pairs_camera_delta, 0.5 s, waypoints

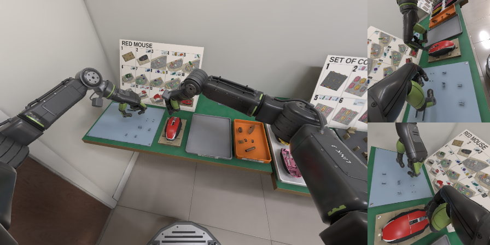R -57 -43 647, -10 72 68, -63 -58 52, 0, tips 21 44 81, 17 48 125, 6 44 74, -10 40 66, -22 39 60. L -214 -31 648, 0 66 75, -94 25 -22, 13, tips 17 -27 106, 17 -67 108, 7 -44 74, -10 -40 66, -22 -39 59. Base. Head 0 48. Camera 522, 0 -67 -74

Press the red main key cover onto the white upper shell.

R: position x=+7 y=+12 z=-3 rotation rx=-0.1 ry=+0.0 rz=-0.1 thumb thumb_x=+0 thumb_y=+0 thumb_z=+0 index index_x=+0 index_y=+0 index_z=+0 middle middle_x=+0 middle_y=+0 middle_z=+0 ring ring_x=+0 ring_y=+0 ring_z=+0 little little_x=+0 little_y=+0 little_z=+0 | L: position x=+0 y=+0 z=+0 grip=+1 thumb thumb_x=+0 thumb_y=+0 thumb_z=+0 index index_x=+0 index_y=+0 index_z=+0 middle middle_x=+0 middle_y=+0 middle_z=+0 ring ring_x=+0 ring_y=+0 ring_z=+0 little little_x=+0 little_y=+0 little_z=+0 | base forward=+0 left=+0 turn_left=+0.0 | head pan=-0.2 tilt=-0.1
